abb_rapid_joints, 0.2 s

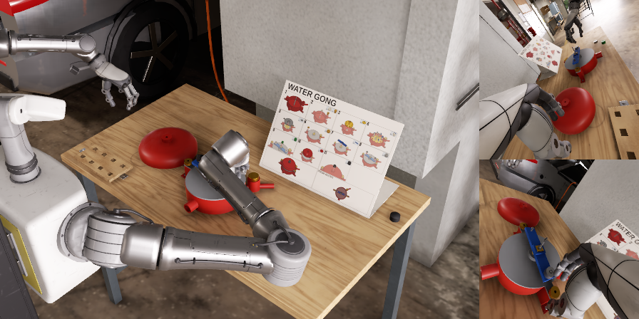R joints 54 58 -52 130 54 -73 46, 588 -132 134, 0 -1 -100, 83 56 -1, 42, tips 14 22 134, 26 80 136, 7 80 136, -11 43 71. L joints 97 89 -102 101 134 -47 -48, 607 402 176, 0 0 -100, -49 87 0, 46, tips 13 -19 134, 26 -81 135, 7 -82 136, -11 -43 71. Torso joints 676. Base. Camera -378 -1061 1273, 57 54 -62, 66 -75 -3
T_ROB_R: MoveAbsJ [54.3,57.5,-51.8,129.5,54.2,-72.9,45.6], vmax, fine, tool0;
T_ROB_R: g_MoveTo 42.1;
T_ROB_R: Set_thumb [13.9,21.6,133.6];
T_ROB_R: Set_index [25.7,80.1,135.8];
T_ROB_R: Set_middle [7.1,79.9,135.6];
T_ROB_R: Set_ring [-10.7,43.5,71.4];
T_ROB_L: MoveAbsJ [96.9,88.7,-102.0,101.2,133.8,-47.2,-47.6], vmax, fine, tool0;
T_ROB_L: g_MoveTo 45.8;
T_ROB_L: Set_thumb [13.5,-19.5,134.1];
T_ROB_L: Set_index [25.8,-81.1,135.4];
T_ROB_L: Set_middle [6.9,-81.9,135.8];
T_ROB_L: Set_ring [-10.6,-43.2,71.0];
Set_torso [676.0];
Set_base [0.0,0.0,0.0];

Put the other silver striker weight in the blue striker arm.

T_ROB_R: MoveAbsJ [49.8,65.3,-50.0,130.4,65.7,-61.6,25.1], vmax, fine, tool0;
T_ROB_R: g_MoveTo 42.4;
T_ROB_R: Set_thumb [13.9,21.1,134.1];
T_ROB_R: Set_index [25.7,79.6,135.8];
T_ROB_R: Set_ring [-10.6,43.5,71.5];
T_ROB_L: MoveAbsJ [96.8,88.6,-102.0,101.0,133.9,-47.3,-47.8], vmax, fine, tool0;
T_ROB_L: g_MoveTo 46.2;
T_ROB_L: Set_thumb [13.9,-19.5,134.2];
T_ROB_L: Set_index [25.8,-81.3,136.1];
T_ROB_L: Set_middle [6.8,-82.4,135.7];
T_ROB_L: Set_ring [-10.6,-43.7,70.5];
Set_base [0.0,0.1,0.0];
